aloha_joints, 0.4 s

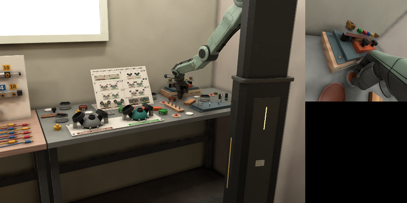R joints -21 35 36 -38 -56 76, 727 148 15, 0 0 -100, 79 -61 0, 2, tips 20 41 149, 21 72 150, 8 53 89, -13 48 80. Torso joints 793. Base. Camera -1286 729 568, 95 -17 -27, -18 -98 0
[-0.369, 0.614, 0.630, -0.667, -0.985, 1.332, 0.01, 0.020, 0.041, 0.149, 0.021, 0.072, 0.150, 0.008, 0.053, 0.089, -0.013, 0.048, 0.080, 0.793, 0.000, 0.000, 0.000]

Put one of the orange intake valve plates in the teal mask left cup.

[-0.369, 0.608, 0.650, -0.660, -0.996, 1.321, 0.00, 0.020, 0.048, 0.147, 0.022, 0.065, 0.148, 0.008, 0.053, 0.086, -0.013, 0.048, 0.077, 0.792, 0.000, 0.000, 0.000]
